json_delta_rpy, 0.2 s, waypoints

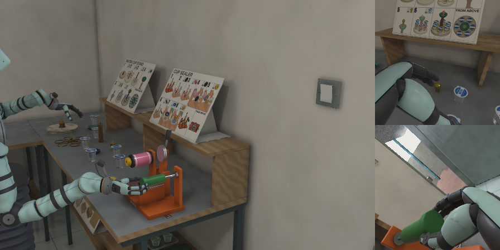R 530 -460 152, 100 1 3, 1 -98 -17, 36, tips 12 14 104, 18 63 105, 3 63 105. L 489 264 252, 46 -54 -70, -76 -64 0, 76, tips 13 5 104, 18 -83 106, 3 -84 105. Base. Camera 4 -1625 731, 51 82 -27, 85 -53 0

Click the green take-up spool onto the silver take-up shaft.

{"right": {"position": {"x": 21.5, "y": 0.5, "z": -0.6}, "rotation": {"roll": 0.0, "pitch": 0.1, "yaw": 0.0}, "grip": 0.26, "thumb": {"thumb_x": 2.6, "thumb_y": 23.9, "thumb_z": -6.1}, "index": {"index_x": -0.8, "index_y": -15.6, "index_z": -3.9}, "middle": {"middle_x": 1.1, "middle_y": -9.6, "middle_z": -2.9}}, "left": {"middle": {"middle_x": 0.0, "middle_y": -0.3, "middle_z": -0.1}}}
